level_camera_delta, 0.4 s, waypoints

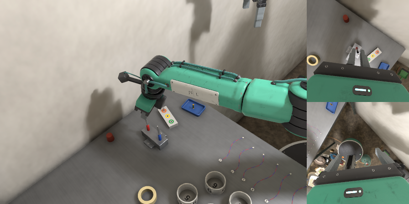R 269 519 838, 0 100 0, -7 0 100, 110. L -103 694 589, -27 95 13, 45 0 90, 15. Camera 818, -8 73 67, 99 11 0

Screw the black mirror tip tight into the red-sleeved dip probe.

R500500501 L499500503501407499500
